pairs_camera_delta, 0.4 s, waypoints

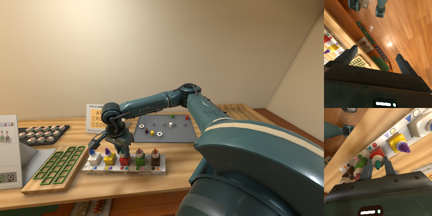R -170 196 475, 0 85 52, -91 -21 35, 31. L -318 209 113, 0 85 52, -67 39 -63, 110. Base. Head -48 31. Camera 517, 0 -85 -52

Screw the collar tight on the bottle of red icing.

R: position x=-1 y=+0 z=+0 rotation rx=+0.0 ry=-0.1 rz=+0.0 grip=+13 | L: position x=+0 y=+0 z=+0 | base forward=+0 left=+0 turn_left=+0.0
